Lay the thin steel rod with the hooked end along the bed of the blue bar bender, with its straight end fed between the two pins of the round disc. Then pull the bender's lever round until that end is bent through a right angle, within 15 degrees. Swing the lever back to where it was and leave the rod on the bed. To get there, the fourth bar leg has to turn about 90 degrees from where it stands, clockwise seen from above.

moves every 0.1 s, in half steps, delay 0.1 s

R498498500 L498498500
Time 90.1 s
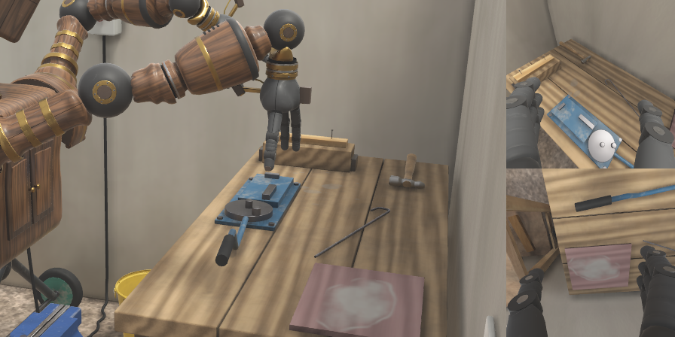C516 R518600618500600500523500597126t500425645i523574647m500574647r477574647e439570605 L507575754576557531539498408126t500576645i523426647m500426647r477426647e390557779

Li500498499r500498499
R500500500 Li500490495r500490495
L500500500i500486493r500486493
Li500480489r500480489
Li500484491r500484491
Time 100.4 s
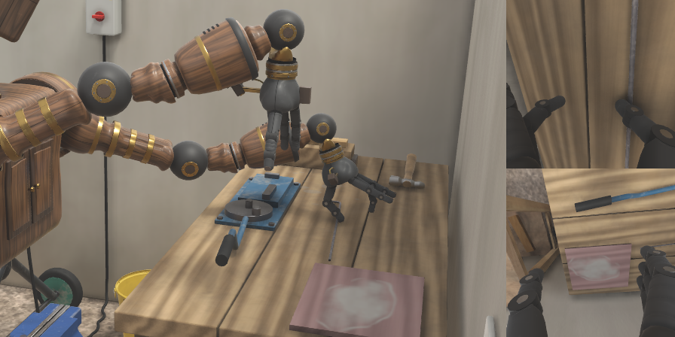C516 R518600618500600500523500597126t500425645i523574647m500574647r477574647e438570605 L575669727542589485416545530067t500543642i523398630m500458644r477398630e468638726

hold
L500504502t500501498m500504495
L500496500501496506500t500493493m500512487
L500488500502494511500t500488487
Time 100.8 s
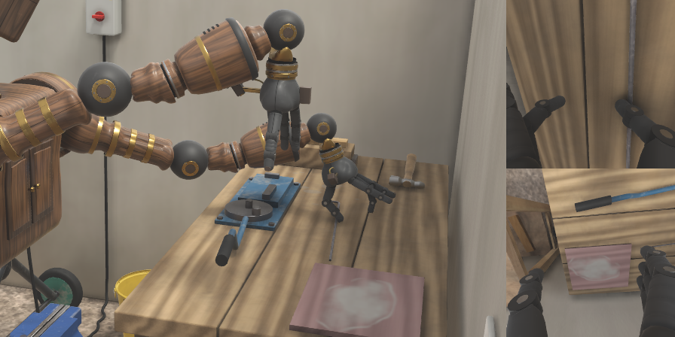C516 R518600618500600500523500597126t500425645i523574647m500574647r477574647e438570605 L574669727541590485415544530066t500543642i523398630m500459643r477398630e468638726

L497482495505492515500m500510491
L488482489506488520500t500492492m500509497
L479490485505486524500m500506499
L471502482507486526500m500506499
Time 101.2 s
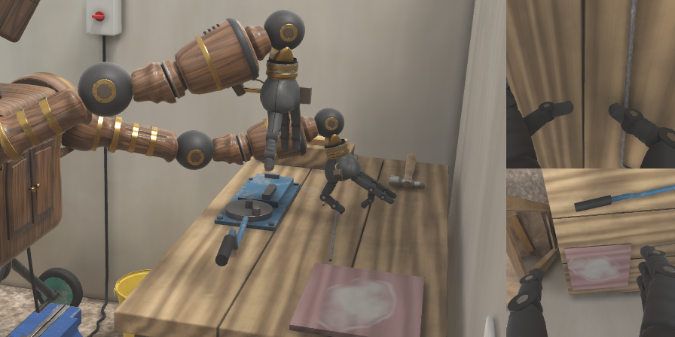C516 R518600618500600500523500597126t500425645i523574647m500574647r477574647e438570605 L573666727531594490409533525041t500531630i523398630m500472631r477398630e472629722

L465512481507486524500t500498500m500506499
L465518481506488522500t500495501
L471520484505490517500t500493501m500504500
L476516487503492513500t500495500
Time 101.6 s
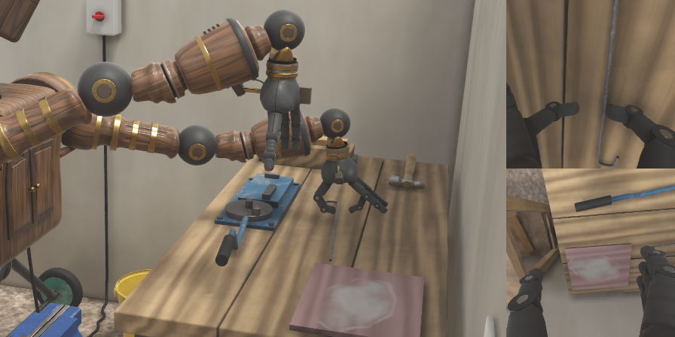C516 R518600618500600500523500597126t500425645i523574647m500574647r477574647e438570605 L566669723515599497403515517031t500528628i523398630m500479630r477398630e473626717

L487510493502496509500t500496500
L496502497t500497500
Lt500500499m500503499
Lt500497498i500502502m500508497r500502502
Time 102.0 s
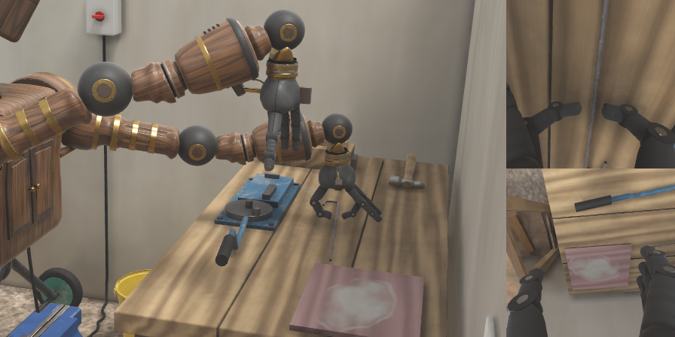C516 R518600618500600500523500597126t500425645i523574647m500574647r477574647e438570605 L563671721508600499401508513023t500523629i523398630m500481631r477398630e473625715

L498500502t500499499i500500499m500501499r500500499
L498506502t500498501i500499499m500498501r500499499
L498512500t500499501m500495502
L496514499i500496496r500496496
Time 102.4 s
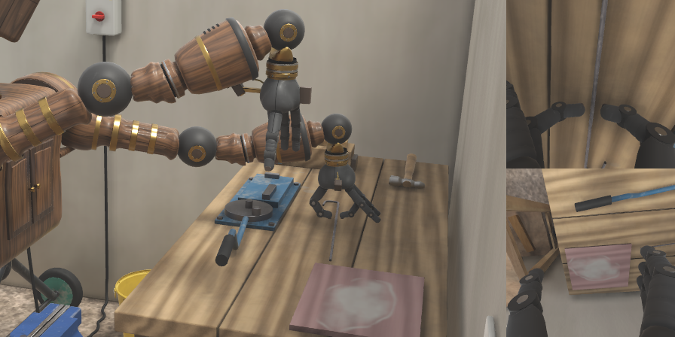C516 R518600618500600500523500597126t500425645i523574647m500574647r477574647e438570605 L563672721508600499401508513019t500521628i523400632m500484629r477400632e473626715

L496514499500502500500i500497497r500497497
L498516502
L498518500i500498498r500498498
L498516500
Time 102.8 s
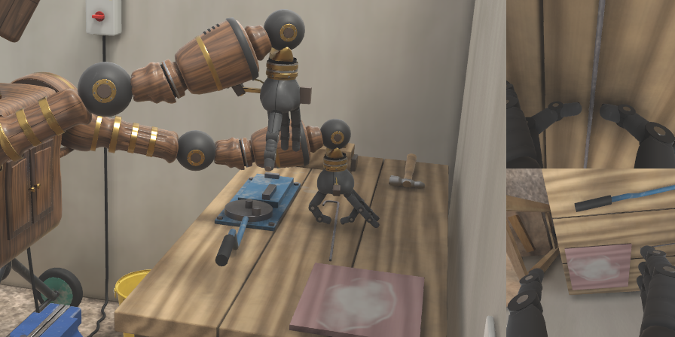C516 R518600618500600500523500597126t500425645i523574647m500574647r477574647e438570605 L562675721508600499401508514021t500520629i523400631m500481631r477400631e473629715

L500510500
L500506500i500496496r500496496
hold
L502506500t500497501i500497497m500504500r500497497
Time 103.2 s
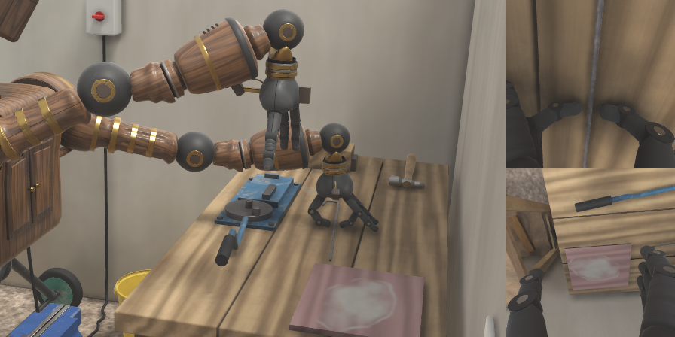C516 R518600618500600500523500597126t500425645i523574647m500574647r477574647e438570605 L562677721508600499401508514021t500520628i523400631m500481631r477400632e472629715

Lt500496501m500505500
Lm500505500
Lt500497501m500505500
Lt500498501i500497497m500505500r500497497
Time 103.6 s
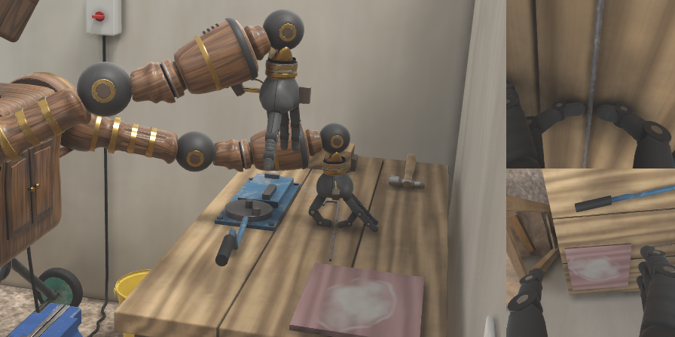C516 R518600618500600500523500597126t500425645i523574647m500574647r477574647e438570605 L562677721508600499401508514013t500516628i523400632m500486631r477400632e473629715

Lt500498501m500505500
Lt500498501m500505500
Lt500497501m500505500
Lt500497501m500505500
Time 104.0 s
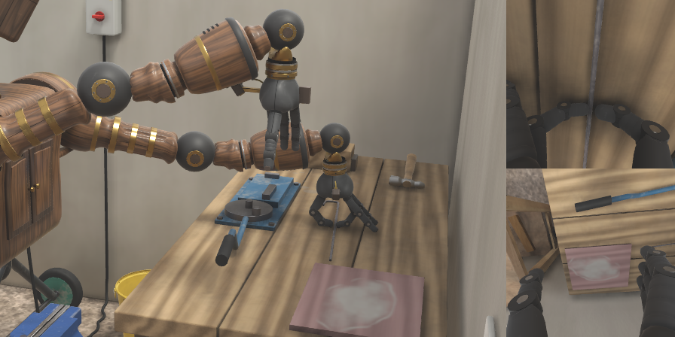C516 R518600618500600500523500597126t500425645i523574647m500574647r477574647e438570605 L562677721508600499401508514006t500514628i523401632m500491631r477401632e473629715

Lt500497501m500499500
Lt500497501m500498500
Lt500499500i500497497m500503498
Lt500499499i500499499m500507497r500498499
Lr500500499
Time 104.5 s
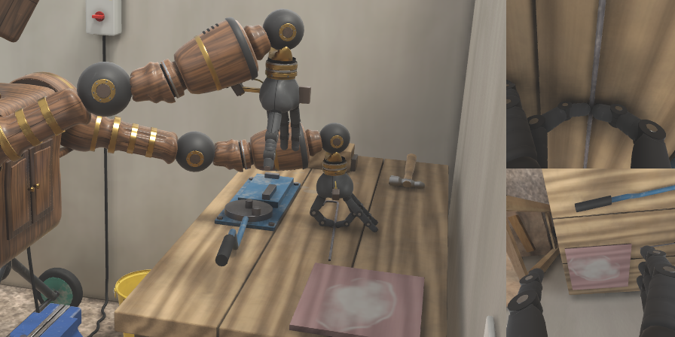C516 R518600618500600500523500597126t500425645i523574647m500574647r477574647e438570605 L562677721508600499401508514001t500511628i523401633m500492631r477401632e473629715

Li500500499r500501500
L500498500i500500499r500503502
L500490500i500499499r500504503
L500480500t500498499i500498498r500503502
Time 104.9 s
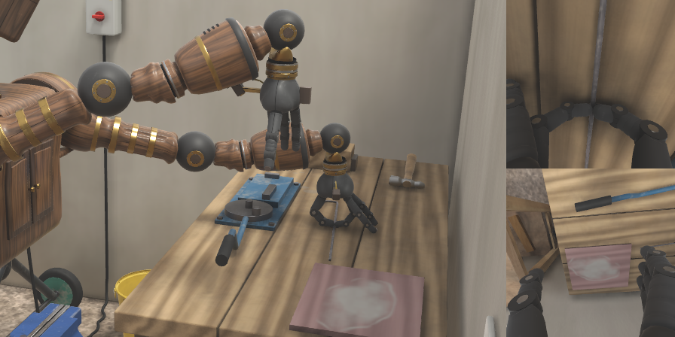C516 R518600618500600500523500597126t500425645i523574647m500574647r477574647e438570605 L562677721508600499401508514000t500512628i523405636m500495630r477402633e473629715

L498472500t500496499i500497498m500505498r500503503
L498468500t500496498i500498498m500506497r500503503
L500470500t500495498i500498499m500507497r500504503
L500480500t500494497i500499499m500508496
